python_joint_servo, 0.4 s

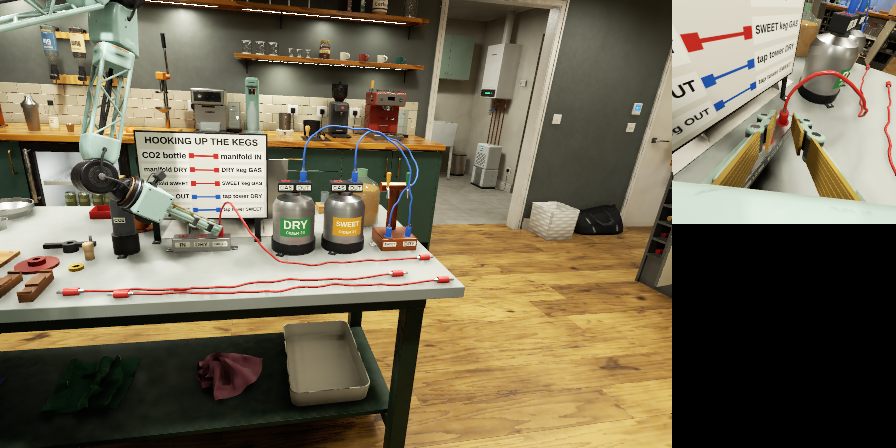R joints -68 66 137 32 -76 14, 451 584 81, 72 43 -54, 51 -86 0, 30. Torso joints 225. Camera 613 -580 497, 18 93 -33, 98 -18 5
arm.servo_j([-1.188, 1.149, 2.384, 0.552, -1.320, 0.241])
arm.gripper.move(0.030)
torso.move(0.225)

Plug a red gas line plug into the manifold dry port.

arm.servo_j([-1.219, 0.954, 2.491, 0.594, -1.022, 0.196])
